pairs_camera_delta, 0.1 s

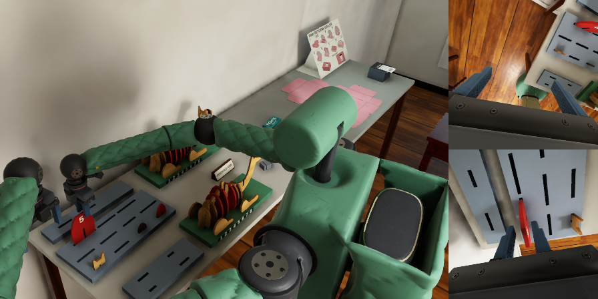R -517 225 1591, -4 80 59, 81 37 -45, 30. L -502 229 1192, -4 80 59, 47 -51 72, 110. Base. Camera 1296, 4 -80 -59

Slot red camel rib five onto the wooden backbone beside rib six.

R: position x=-1 y=+11 z=+9 rotation rx=+0.0 ry=-0.2 rz=-0.1 | L: position x=+0 y=+0 z=+0 rotation rx=-0.1 ry=+0.0 rz=+0.0 | base forward=+0 left=+0 turn_left=+0.0
